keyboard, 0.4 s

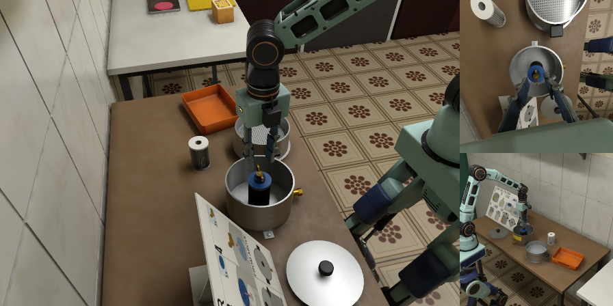R 52 582 584, 0 100 1, 92 0 39, 39. Camera 761, -2 70 72, 100 3 0

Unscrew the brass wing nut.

> f3 s3 e1
